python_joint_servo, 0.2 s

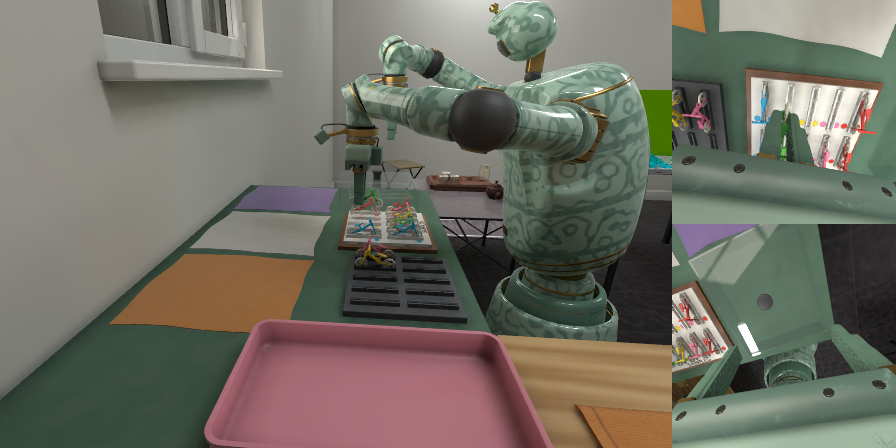R joints 139 25 -98 101 -98 110 -141, 494 -75 198, 0 0 -100, 0 -100 0, 110. L joints 121 53 -95 105 135 -113 87, 541 264 99, 0 -1 -100, -3 -100 1, 8. Torso joints 151. Base. Camera 441 1092 346, 17 -92 -35, -98 -18 1
right.servo_j([2.423, 0.428, -1.707, 1.759, -1.702, 1.917, -2.463])
right.gripper.move(0.110)
left.servo_j([2.113, 0.927, -1.662, 1.834, 2.363, -1.968, 1.515])
left.gripper.move(0.008)
torso.move(0.151)
base.move(0.000, 0.000, 0.000)

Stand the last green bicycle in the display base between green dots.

left.servo_j([2.106, 0.909, -1.684, 1.833, 2.333, -1.928, 1.621])
left.gripper.move(0.007)
